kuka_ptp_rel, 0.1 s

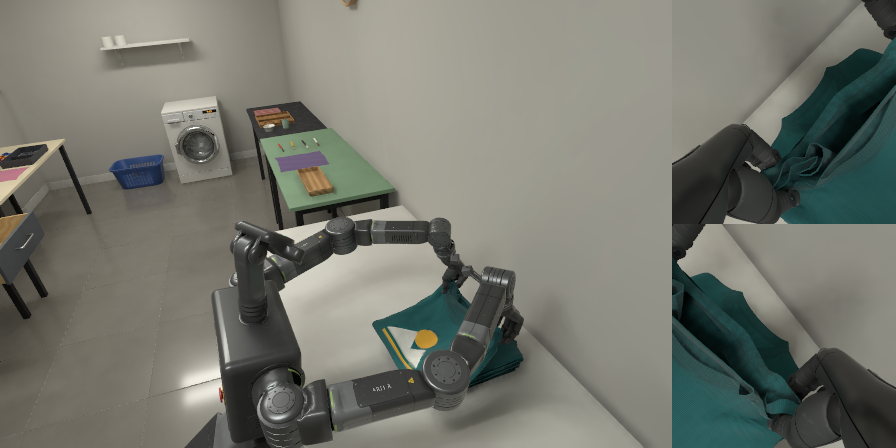R joints 98 14 -77 50 76 -84 23, 653 -101 955, -31 -6 -95, 93 21 -31, 4, tips 15 34 125, 22 52 126, 4 52 127, -13 48 122, -28 49 109. L joints 105 16 -93 51 89 -78 25, 653 111 957, -30 6 -95, -93 19 31, 3, tips 15 -34 125, 22 -51 126, 5 -52 126, -13 -48 121, -28 -49 109. Torso joints 224. Base. Camera 18 -742 1817, 26 83 -50, 94 -34 -7

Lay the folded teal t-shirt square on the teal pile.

R: PTP_REL {A1 -0.31, A2 -0.88, A3 -0.05, A4 -2.00, A5 -0.29, A6 0.91, A7 -1.06}
R: GRIP(0.0)
L: PTP_REL {A1 -0.62, A2 -0.82, A3 0.15, A4 -1.85, A5 -0.15, A6 0.64, A7 -0.98}
L: GRIP(0.0)
